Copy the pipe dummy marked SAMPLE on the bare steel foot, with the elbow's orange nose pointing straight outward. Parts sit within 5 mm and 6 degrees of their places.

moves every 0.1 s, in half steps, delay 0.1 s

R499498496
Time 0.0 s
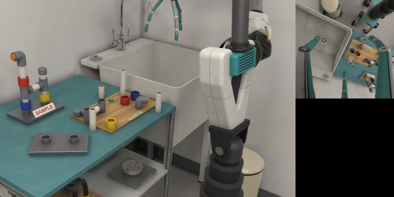C525 R528612659500600500435500424175t500404700i583548700m417548700e616554664

B500504500
B498515500
B497529500
R494494487 B495543501
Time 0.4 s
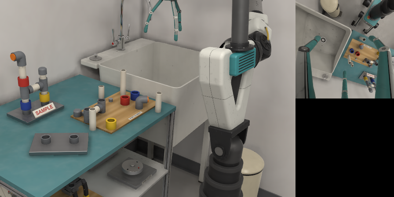C525 R526612655499600499434499425175t500404700i583548700m417548700e612554659

B494553501
B493559501
B494561500
B494558500
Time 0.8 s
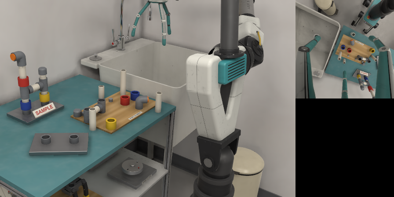C525 R510611632500600500435500424175t500404700i583548700m417548700e596553639

B494551501
B495541501
B497529500
B498515500
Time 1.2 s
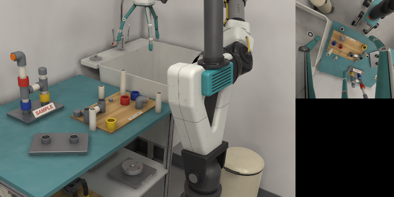C525 R499611617500600500435500424175t500404700i583548700m417548700e588555624

hold
hold
hold
hold
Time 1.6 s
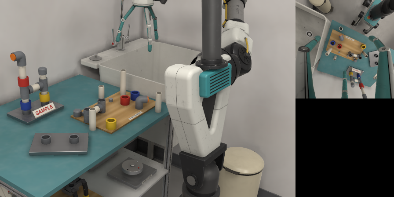C525 R500612618500600500435500424175t500404700i583548700m417548700e588555623

hold
hold
hold
hold
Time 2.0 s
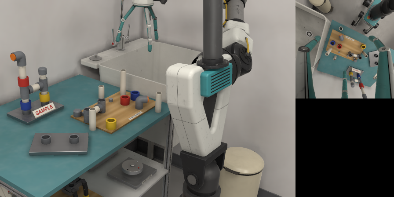C525 R499612617500600500435500424175t500404700i583548700m417548700e587554623

hold
R502500498500498500500
R512512498500492500500t500506500i495497500m505497500
R522530501500484500500t500512500i490494500m510494500
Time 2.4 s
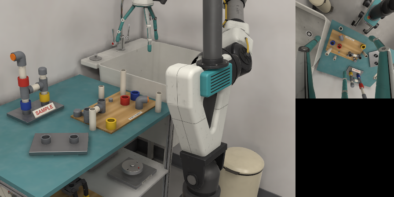C525 R500612617500600500436500423175t500406700i582547700m418547700e587555623

R537560503500472500500t500512500i490494500m510494500
R543584506500464500500t500511500i491495500m509495500
R547602505500460500500t500511500i490495500m510495500
R547608505500458500500t500511500i491495500m509495500e553566516
